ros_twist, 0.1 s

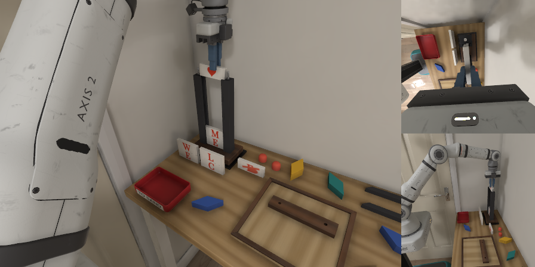R 695 160 333, 1 6 -100, 100 -10 0, 11. Base. Camera 113 -180 526, 68 49 -54, 54 -84 -8

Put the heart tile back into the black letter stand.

twist: {linear: {x: 0.005, y: 0.021, z: -0.042}, angular: {x: -0.20, y: 0.01, z: 0.00}}
gripper: {position: 0.000}
cmd_vel: {linear: {x: 0.000, y: 0.000}, angular: {z: 0.00}}
